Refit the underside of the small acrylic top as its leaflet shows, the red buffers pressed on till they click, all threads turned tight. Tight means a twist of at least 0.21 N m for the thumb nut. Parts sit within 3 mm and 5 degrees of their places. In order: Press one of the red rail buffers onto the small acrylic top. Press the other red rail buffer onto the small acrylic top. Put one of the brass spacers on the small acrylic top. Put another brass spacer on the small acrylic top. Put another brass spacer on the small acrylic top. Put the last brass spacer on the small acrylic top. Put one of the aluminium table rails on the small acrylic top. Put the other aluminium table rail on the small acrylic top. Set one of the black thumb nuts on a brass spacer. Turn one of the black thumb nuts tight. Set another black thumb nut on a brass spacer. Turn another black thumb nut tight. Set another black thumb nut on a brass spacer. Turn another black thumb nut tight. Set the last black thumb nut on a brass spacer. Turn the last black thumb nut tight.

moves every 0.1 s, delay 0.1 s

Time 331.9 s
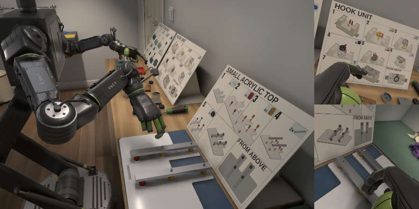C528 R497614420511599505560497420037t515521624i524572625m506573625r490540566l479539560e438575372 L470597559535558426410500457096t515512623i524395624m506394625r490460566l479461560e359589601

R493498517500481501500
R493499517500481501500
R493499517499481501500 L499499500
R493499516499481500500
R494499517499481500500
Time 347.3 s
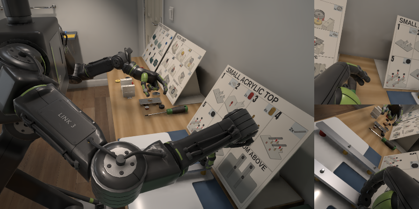C528 R535620385500600499482501598019t514531624i523565625m506566625r490543556l478541551e481571322 L499604473531561427408500461059t515491624i524418626m506415625r490460566l479461560e394603526

R500499497501545499500 L491510459502503501500t500490500i500512500m500512500
R500499498500543500500 L490510461502503501500t500491500i500512500m501512500
R500499498500541500500t501520493 L489510463503503501500t500491500i500506500m501505500
R499499498500540500500 L487509464503503501500t500495500i500504500m500505500
R499499498500542500500t501519494m500488496 L485508463502503501500t500497500m500503500
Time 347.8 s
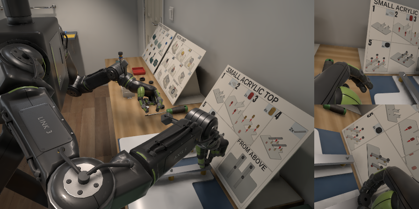C528 R535620386500600499561501579019t516531624i524565625m507565625r490543556l478541551e471568310 L494610450525565428406500467027t515476624i524435626m507432625r490460566l479461560e398613512

R500499498500544500500 L483509462502504501500m500502500
R499499498500547500500 L480510461503504500500t501492498i499504498m500504498r500500499l500500499
R499500498500550500500t501518494i497488496m499489496 L476510458503504500500t500498499i500501499m500501499r500500499l501500500
R499500499499553501500i497489496m499490496 L472511457503504501500t500499500i500499500m500501500r500499500
R499500499499554501500t500517494 L471514459502503501500m500499501r500500501
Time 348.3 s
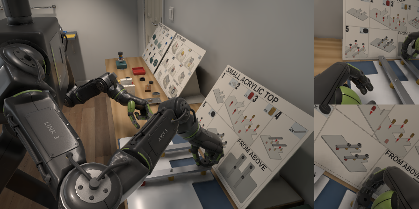C528 R535620386500600501600500506020t516530624i524564625m507565625r490543556l478541551e474576316 L484616429520568430404500473016t516469623i523438624m506437624r490460566l479461559e396619497

R499500499499550501500 L476516467502503500500
R498500499499538501500t500521493 L486515482501502500500e489501494
R498500499499529501500t501524492i498489496m499490496 L495514495
R498500501500525501500t501525491i498488496e518486516 L498513500
R498500502500525501500e528459507 L498512500
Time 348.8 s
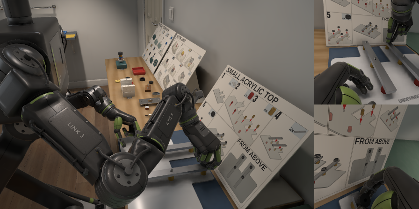C528 R536620386500600500573500432020t516529624i523564625m507564625r490543556l478541551e482586337 L475625415516571431403500477020t515471624i524436625m506436625r490460566l479461560e388621489

R498500502500530502500m500489495e532447511 L499507499
R498500501500537502500e528451520 L498505500
R499499501500533501500i498486495m499488495e519466520
R499499501500517500500t501524491 Lm499499502
Lm499498502
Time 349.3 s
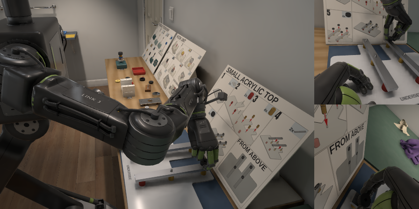C528 R536620385500600499523499403019t515530624i523564625m507565624r490543556l478541551e496564344 L475627415517570431403501477019t515471624i524436625m507437624r490460566l479461560e387620489

Ri499487496m500487495
Lm499498502
Rt501514496i499493498m500493498 Lm499497503
Rt500501500i499499500m499499500
Rt500498500i499502500m499502500
Rt499496500i499504500m500504500
hold
